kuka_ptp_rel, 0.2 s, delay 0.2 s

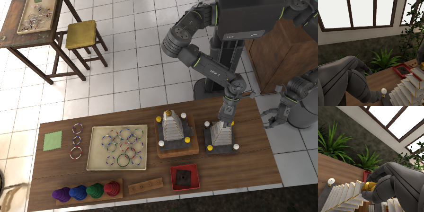R joints 120 27 -127 108 70 -66 104, 553 -118 1124, -1 0 -100, 95 -33 -1, 18, tips 14 24 105, 20 54 105, 5 55 105, -9 36 47, -18 36 43. L joints 68 45 -74 110 50 -48 86, 557 44 1115, 2 -64 -77, -100 -3 0, 28, tips 12 -11 104, 12 -67 105, 5 -36 62, -8 -34 55, -18 -33 50. Torso joints 844. Base. Camera 891 -304 2073, -41 -13 -90, -1 99 -14

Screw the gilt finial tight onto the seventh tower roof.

R: PTP_REL {A1 1.37, A2 -4.78, A3 -3.82, A4 -4.87, A5 8.72, A6 -1.01, A7 5.88}
R: GRIP(3.9)
R: SET_thumb({thumb_x 0.3, thumb_y -10.9, thumb_z 3.0})
R: SET_index({index_x 1.1, index_y 4.8, index_z 0.6})
R: SET_middle({middle_x 0.2, middle_y 4.0, middle_z 1.9})
L: PTP_REL {A1 0.10, A2 -0.07, A3 0.03, A4 0.09, A5 -0.02, A6 -0.19, A7 0.10}
